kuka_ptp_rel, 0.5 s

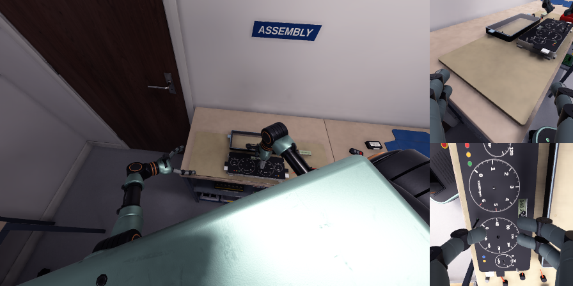R joints -14 24 109 23 -94 35, 346 -336 99, 0 0 -100, 89 -46 0, 37, tips 0 -27 137, 12 27 138, -12 27 138. L joints 11 -4 57 66 -71 -16, 478 -5 78, 15 -89 -42, -99 -16 0, 126, tips 0 75 145, 12 -74 147, -12 -74 147. Torso joints 933. Base. Head -20 60. Camera 115 -24 828, 47 -17 -87, -34 -94 0

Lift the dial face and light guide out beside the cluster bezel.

R: GRIP(126.1)
R: SET_thumb({thumb_x 0.0, thumb_y -32.9, thumb_z 1.1})
R: SET_index({index_x 0.0, index_y 31.5, index_z 0.5})
R: SET_middle({middle_x 0.0, middle_y 32.0, middle_z 1.3})
